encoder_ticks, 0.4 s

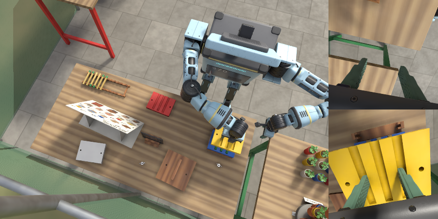R joints 114 -10 -94 65 -82 88 -106, 472 121 213, 0 0 -100, 0 100 0, 56. L joints 120 75 -119 133 -99 75 -32, 333 328 114, 1 -1 -100, -100 0 -1, 62. Torso joints 473. Base. Camera 859 -90 1540, -30 -14 -94, -34 94 -3
3346,1937,978,2786,1112,3051,846,56,3413,2900,697,3559,920,2901,1688,62,473,0,0,2048

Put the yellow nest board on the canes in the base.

3322,1939,964,2789,1100,3031,856,46,3413,2900,697,3559,920,2901,1688,62,473,0,0,2048
